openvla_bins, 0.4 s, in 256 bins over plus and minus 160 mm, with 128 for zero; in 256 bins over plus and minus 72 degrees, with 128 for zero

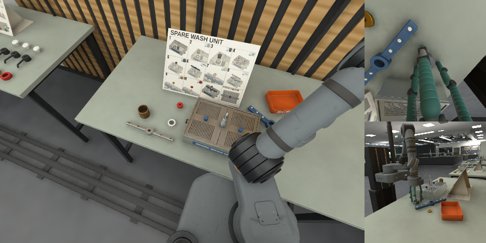R 415 121 782, 0 49 87, 63 67 -38, 66. Base. Camera 1579, 0 -49 -87

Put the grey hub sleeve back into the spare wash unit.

128 128 128 128 128 128 46 128 128 128
